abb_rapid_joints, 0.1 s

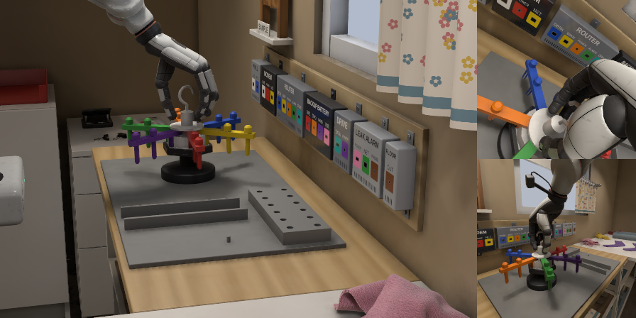R joints -6 -7 125 -29 32 23, 566 41 166, -1 0 -100, 99 -17 -1, 40, tips 21 36 176, 30 97 178, 5 97 178, -18 98 172, -39 100 155. Torso joints 443. Base. Camera 243 -1760 583, 23 93 -28, 97 -24 0
MoveAbsJ [-6.3,-7.0,125.3,-28.7,32.4,23.2], vmax, fine, tool0;
g_MoveTo 39.7;
Set_thumb [21.5,36.2,176.4];
Set_index [30.3,97.4,177.7];
Set_middle [5.2,97.2,178.0];
Set_ring [-17.6,97.6,172.3];
Set_little [-39.0,100.3,155.3];
Set_torso [442.8];
Set_base [0.0,0.0,0.0];

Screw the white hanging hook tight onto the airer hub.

MoveAbsJ [-2.9,-7.4,125.7,-12.6,29.1,0.4], vmax, fine, tool0;
g_MoveTo 40.1;
Set_thumb [21.6,36.1,176.4];
Set_index [30.3,97.2,177.6];
Set_ring [-17.6,97.7,172.2];
Set_little [-38.9,100.5,155.3];
